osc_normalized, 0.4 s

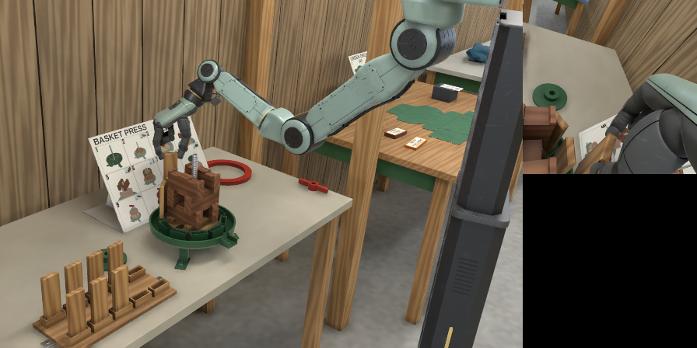R 736 -62 247, -5 8 -100, 78 63 1, 20, tips 20 30 149, 20 84 150, 8 54 76, -13 51 67. Base. Camera -31 1373 930, 29 -86 -41, -93 -35 8

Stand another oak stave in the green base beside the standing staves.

[-0.274, -0.090, -0.125, -0.007, 0.003, -0.036, 0.91, 0.000, 0.000, 0.000, 0.000, 0.000, 0.000, 0.000, 0.000, 0.000, 0.000, 0.000, 0.000, 0.000, 0.000, 0.000]
